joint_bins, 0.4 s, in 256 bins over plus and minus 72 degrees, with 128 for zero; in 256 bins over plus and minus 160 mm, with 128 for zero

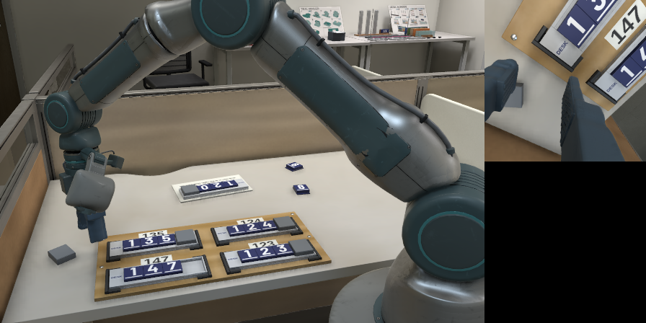R joints -42 44 81 3 61 -62, 484 424 70, -10 -3 -99, -97 -21 11, 53. Torso joints 60. Base. Camera -323 473 532, 84 -38 -38, -41 -91 0

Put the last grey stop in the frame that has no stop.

125 145 100 127 138 119 149 128 128 128 128
